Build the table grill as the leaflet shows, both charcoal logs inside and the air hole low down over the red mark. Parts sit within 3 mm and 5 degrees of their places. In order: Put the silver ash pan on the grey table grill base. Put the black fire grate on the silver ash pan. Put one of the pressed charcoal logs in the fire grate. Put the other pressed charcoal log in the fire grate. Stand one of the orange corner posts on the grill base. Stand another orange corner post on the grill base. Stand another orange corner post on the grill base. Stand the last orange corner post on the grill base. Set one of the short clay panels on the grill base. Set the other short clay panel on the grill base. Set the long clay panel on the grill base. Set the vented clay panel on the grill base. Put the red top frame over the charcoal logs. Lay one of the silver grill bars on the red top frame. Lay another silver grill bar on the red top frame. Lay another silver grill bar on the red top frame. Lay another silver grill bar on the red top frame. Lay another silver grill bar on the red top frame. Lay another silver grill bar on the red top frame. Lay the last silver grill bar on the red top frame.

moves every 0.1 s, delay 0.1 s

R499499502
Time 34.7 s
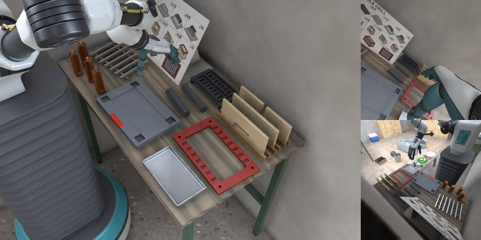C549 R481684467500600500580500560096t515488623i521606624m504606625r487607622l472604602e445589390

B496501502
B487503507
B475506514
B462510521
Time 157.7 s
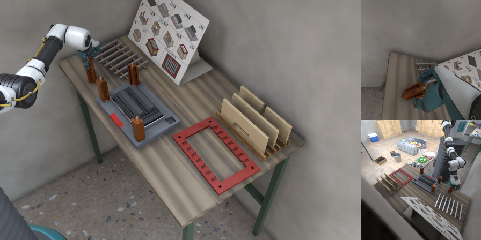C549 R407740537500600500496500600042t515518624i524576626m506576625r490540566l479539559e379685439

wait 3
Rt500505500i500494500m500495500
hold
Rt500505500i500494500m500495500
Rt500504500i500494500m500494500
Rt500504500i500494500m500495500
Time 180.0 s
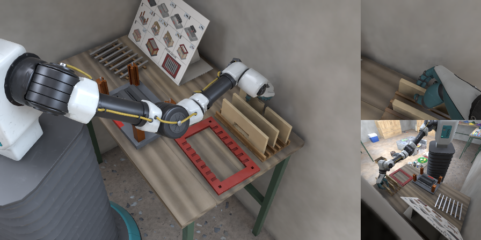C549 R568742491482595525581500558020t515529624i524564625m506565625r490540566l479539559e491692419

Rt500505500i500496500m500496500
Rt500505500i500496500m500496500
Rt500505500i500496500m500496500
Rt500502499i499500500m500499500
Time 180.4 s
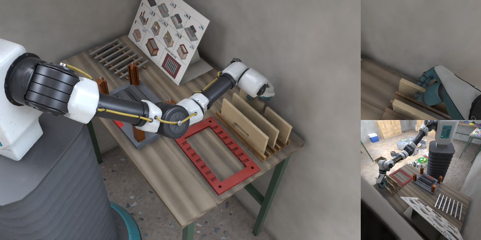C549 R568742491482595525581500558010t515535625i524559625m506559625r490540566l479539559e491692419

Rt501506498i499498499m500498499r500500499l500500499
Rt501511496i499496498m500496498r500500497l501500497
hold
R498493500i499495499m499495498r500500497
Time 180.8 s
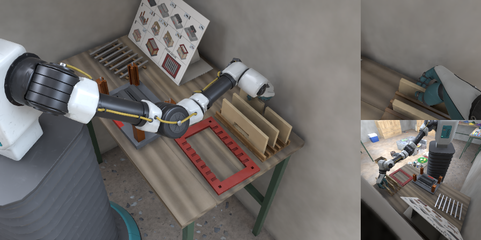C549 R568742491482595525581500558008t515536624i524559625m507559625r490540564l479539558e491692419

R498484499r500500497l501500497
R498471499500498499500
R498459500500494499500r500500497
R494451501500489499500r500500497l500500498
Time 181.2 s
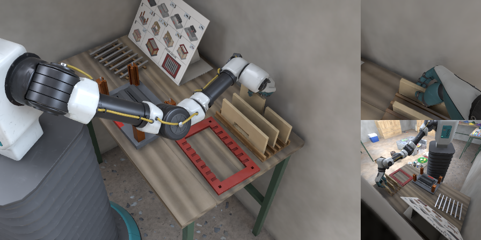C549 R568734491482595524580500560008t515536624i523559626m506559625r491540561l479539555e492691417

R489447502500485499500
R482451502500483499500
R476458501500482499500r499501498l500501499
R470465499500481500500
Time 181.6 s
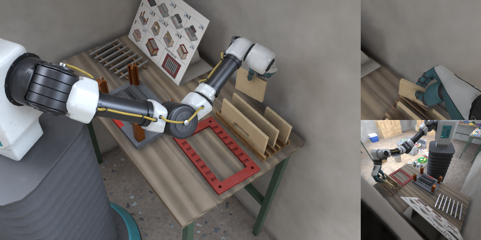C549 R563714492479596520565499576008t515536624i523559626m506559625r491540558l479539553e496686414

R466472497500481500500
R463479495500481499500r500501499l500501499
R461483494500481499500
R459486493500481500500
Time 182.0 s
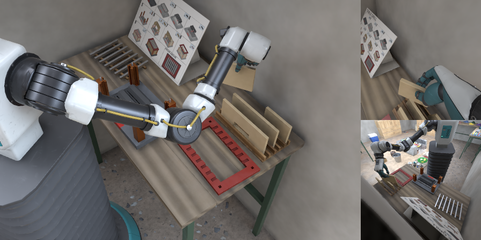C549 R549704490476596513542498591008t515536624i523559626m506559625r490541557l478541552e499684407

R458488491500481500500r500502499l500501499
R457491490500481499500
R456493489500481499500
R456494487500481500500
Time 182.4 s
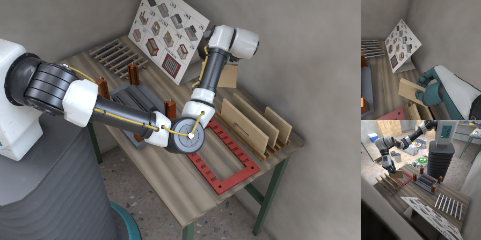C549 R532700486475597506516498599008t515536624i523559626m506559625r490543556l478542551e501682397

R456495486500481500500
R454496486500481500500
R454498485500481499500
R453499484500481499500
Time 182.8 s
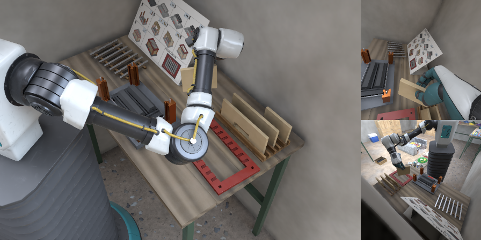C549 R514699480476597499488498599008t515536624i523559626m506559625r490543556l478542550e503677387

R452500483499481500500
R451501482499481500500
R451502481500482500500t500509498
R454504482500483500500
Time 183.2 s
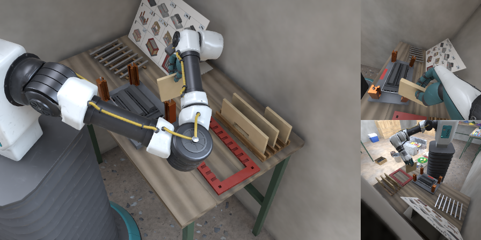C549 R494700472479597492461499592008t515536624i523559626m506559625r490543556l478542550e504668377

R457507482500484500500
R466510487500487500500
R479512493500490500500
R490511498500494500500
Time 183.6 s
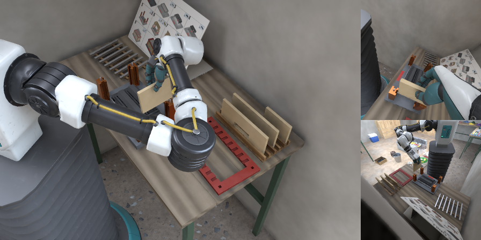C549 R478704464482598487442500582008t514536625i523559626m506559625r490543556l478542550e506659372

R495507499500497500500
R497503500
hold
R498499501
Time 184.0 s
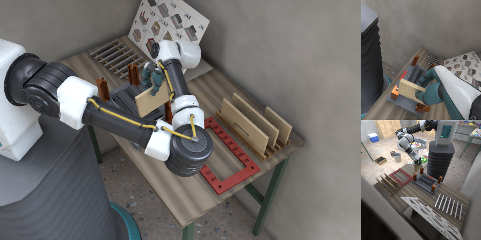C549 R477707463482598487439500579008t514536625i523559626m506559625r490543556l478542550e504665373

hold
hold
hold
hold
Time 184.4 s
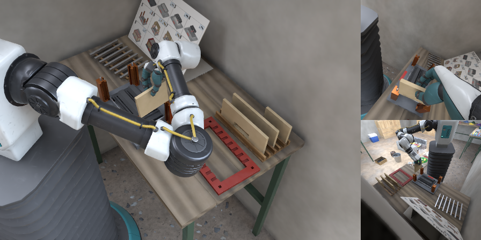C549 R477707463482598487439500579008t514536625i523559626m506559625r490543556l478542550e504665373

hold
R499499503
hold
hold
hold
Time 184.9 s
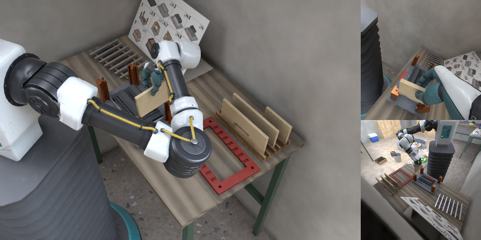C549 R477707464482598487439500579008t514536625i523559626m506559625r490543556l478542550e503668373

R500501503499500501500
R501504504499501503500
R501505504
R499505502
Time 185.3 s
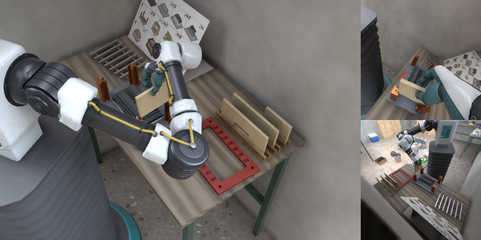C549 R477708464480597486439499579008t514536625i523559626m506559625r490543556l478542550e502672375

R497503500
R496501498499500500500
R499501500498500502500
R502502503497500505500
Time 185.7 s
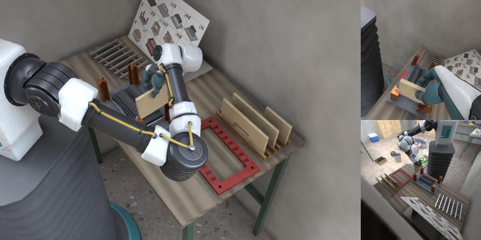C549 R477710464479597486440499580008t514536625i523559626m506559625r490543556l478542550e501674374

R503502505497500505500
R503502505497499504500
hold
R500499502
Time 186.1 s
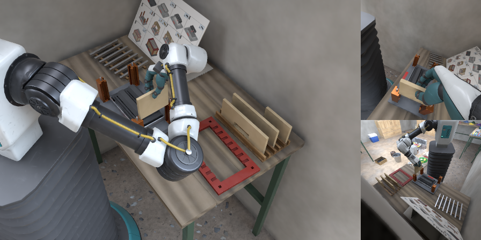C549 R478712465473595481439499580008t514536625i523559626m506559625r490543556l478542550e499682379

hold
hold
hold
hold
R499505500
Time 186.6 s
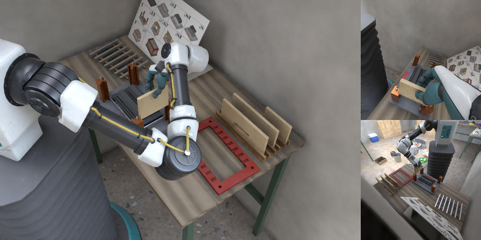C549 R478712466473594481439499579008t514536625i523559626m506559625r490543556l478542550e498683380

R498512499501501500500
R498516499
R499517500501500499500
R499520500
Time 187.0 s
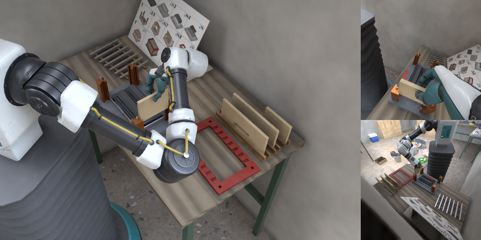C549 R478716465473594482440498580008t514536625i523559626m506559625r490543556l478542550e497685379

R499522501
R499523501
R499522501
R499519500
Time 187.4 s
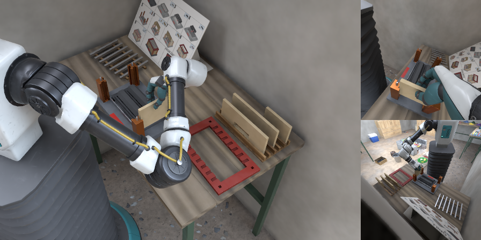C549 R478727465473595482440498580008t514536625i523559626m506559625r490543556l478542550e490695380

R499515500
R499512500
R499509501
R499506501
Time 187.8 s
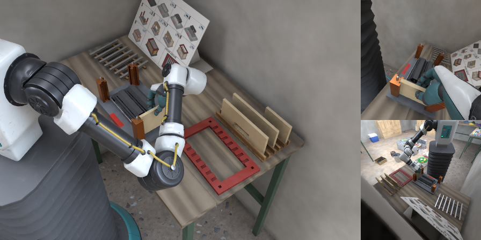C549 R478734465473595482440498580008t514536625i523559626m506559625r490543556l478542550e487698380

R499504501
hold
R499500500
hold
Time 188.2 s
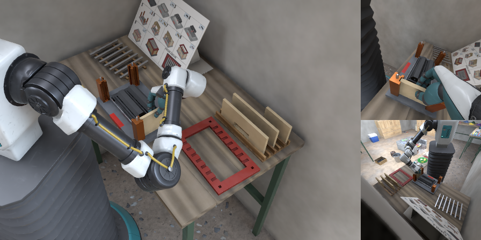C549 R478736465473595482440498580008t514536625i523559626m506559625r490543556l478542550e485700381

hold
Rt501507497i500496498m500496498
Rt500502499i500499499m500499499
Rt500499500i500501500m500501500
Rt500497500i499503500m500503500
Rt500495500i500505500m500505500
Rt500492500i500507500m500507500r500498504l500498504
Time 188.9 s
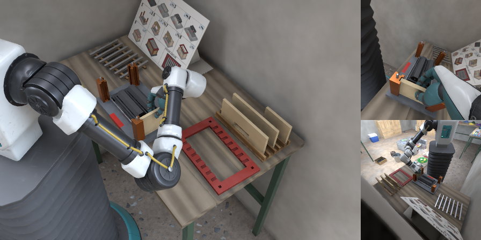C549 R478736465473595482440498580012t514534625i523561625m506561625r490543556l478542550e485700380

Rt501495500i500504500m500504500r500499504l500499503
Ri500502500r500498507l501498506
Rl501499503
Rr500500504l500500502
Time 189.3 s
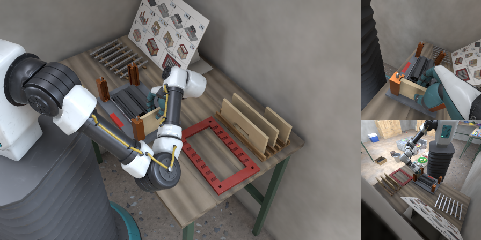C549 R478736465473595482440498580023t515528624i523566625m506566625r490541561l478540555e485700380

Rr500500502l500500502
Rr500500502
hold
R499497501r500500502l500500502
R499488500
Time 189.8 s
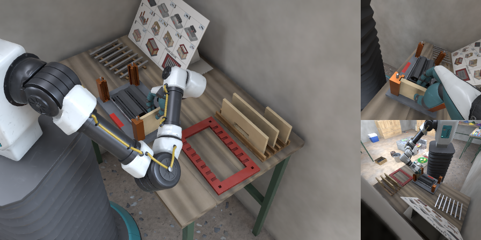C549 R478736465473595482440498580023t515528624i523566625m506566625r490541565l478539558e485700380

R501477500500501500500l501500501
R512473500499507498500
R525476499499514497500
R537483498499518496500
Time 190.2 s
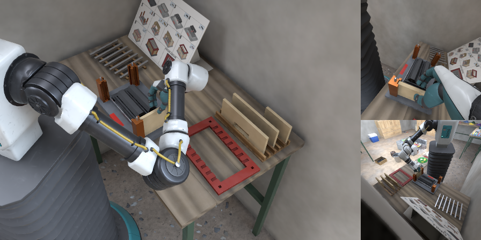C549 R483727465474595484448500585023t515528624i523566625m506566625r490541566l479539559e494688376

R545488499499519496500
R548492500499519496500
R548494500499519496500
R547495499499519495500
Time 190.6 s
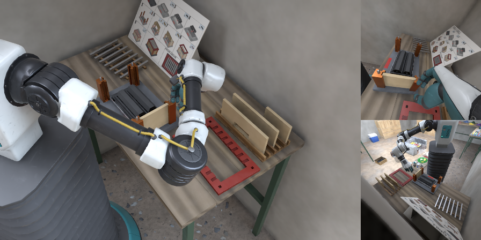C549 R501724465475596489470503595023t515528624i523566625m506566625r490541566l479539559e501673371

R547496499499519495500
R547497499499519495500
R545498499499519495500
R545498499499519495500
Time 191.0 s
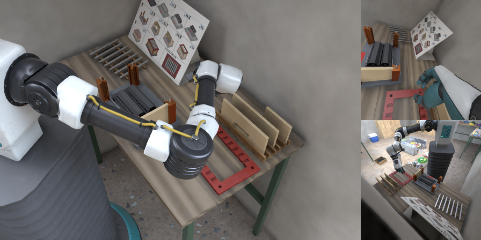C549 R521723465479598494498506600023t515528624i523566625m506566625r490541566l479539559e504662370

R545498500499519495500
R545499500499519495500
R544500499499519495500
R544501499499518495500
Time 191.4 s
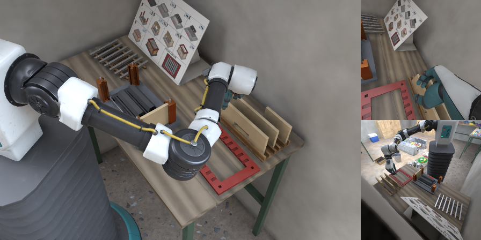C549 R541722465484599498526506596023t515528624i523566625m506566625r490541566l479539559e503668372

R545501499499518495500
R546501500499519495500
R546502500499519495500
R547504500499519495500
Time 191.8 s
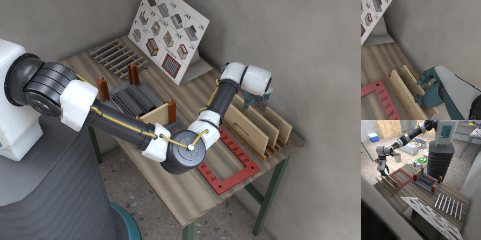C549 R561723465490600501551504586023t515528624i523566625m506566625r490541566l479539559e501680382

R547506500498519495500
R543508500498518495500
R538510500499517495500
R526513500499513496500
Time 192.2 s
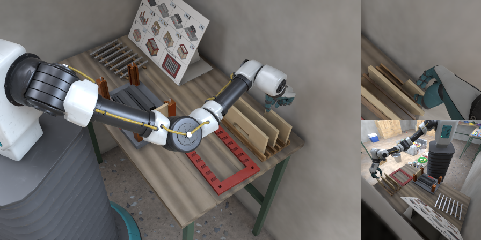C549 R582727465496600501573502568023t515528624i523566625m506566625r490541566l479539559e499685401

R512514501499508497500
R504510500499505497500
R501504499
R499501499500501499500
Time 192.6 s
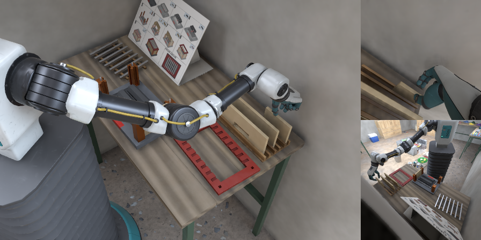C549 R588732465500600500580500560023t515528624i523566625m506566625r490541566l479539559e498685411

hold
R498499500
hold
hold
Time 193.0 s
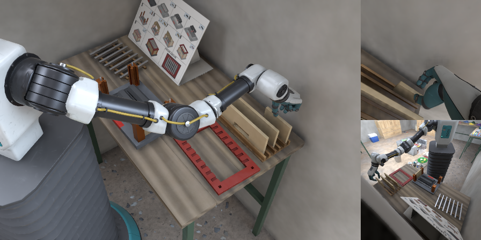C549 R588733465500600500581500559023t515528624i523566625m506566625r490541566l479539559e498685412

hold
hold
R498497499
R498496498
R497496497
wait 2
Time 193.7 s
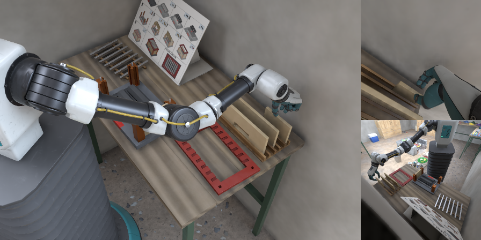C549 R588733464500600500581500559023t515528624i523566625m506566625r490541566l479539559e498685411

hold
R497500499
R495502498
R495505497
R497508498
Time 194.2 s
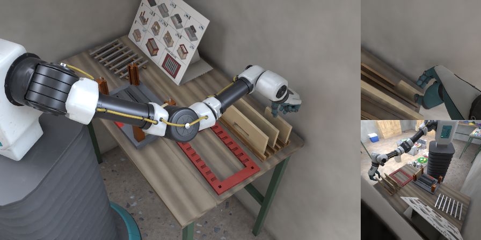C549 R587734464500600500581500559023t515528624i523566625m506566625r490541566l479539559e497686410

R498510499
R498509500
R498507499
R498506499
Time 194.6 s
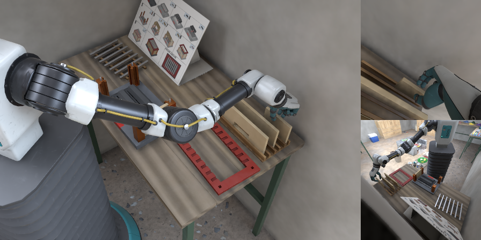C549 R587738464500600500581500559023t515528624i523566625m506566625r490541566l479539559e497687411

R498505499
R498503500
R498500500
hold
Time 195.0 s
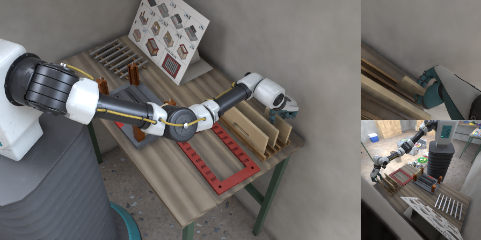C549 R587741464500600500581500559023t515528624i523566625m506566625r490541566l479539559e496687412

hold
Rt500505500i500496500m500495500
hold
Rt500505500i500496500
R498498499t500505500i500496500m500495500
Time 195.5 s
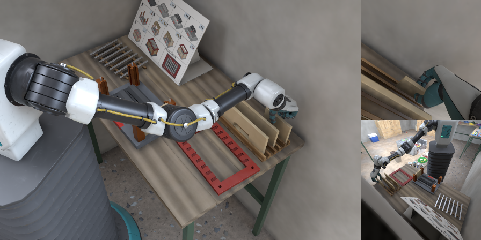C549 R587741464500600500581500559017t515531625i523563625m506562625r490541566l479539559e496687412

Rt500505500i500496500m500495500
Rt500505500i500495500m500495500
Rt500500499i500495500m500501500
Rt500505499i500499500m500498499
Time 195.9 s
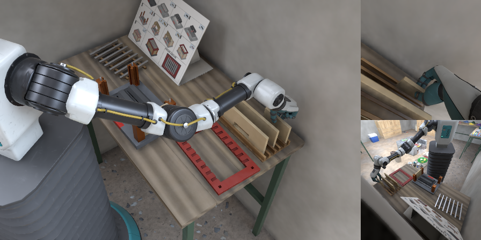C549 R587741464500600500581500559009t515534625i523559626m506559626r490541566l479539559e496687412

Rt501510497i500498499m500496498r500500498l500500499
Rt501513496i499497498m500495498r500500497l500500497
R498492499i499496498m500495498
R498482499i499494498m500494498r500500497
